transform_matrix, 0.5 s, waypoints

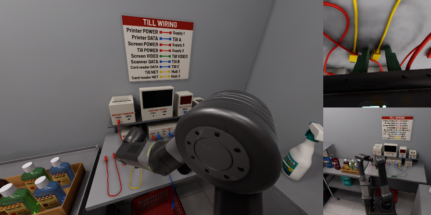R -19 551 936, 8 49 -87, -99 16 0, 31. Base. Head 60 24. Camera -125 82 1426, 46 79 -41, 86 -51 0
matrix: -0.142 -0.987 0.080 -0.019 -0.854 0.163 0.494 0.551 -0.501 0.002 -0.866 0.936; gripper: 0.031
base: 0.000 0.000 0.000
head: 1.041 0.419

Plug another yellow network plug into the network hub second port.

matrix: -0.142 -0.987 0.080 -0.013 -0.853 0.163 0.496 0.564 -0.502 0.002 -0.865 0.937; gripper: 0.000
head: 1.038 0.420
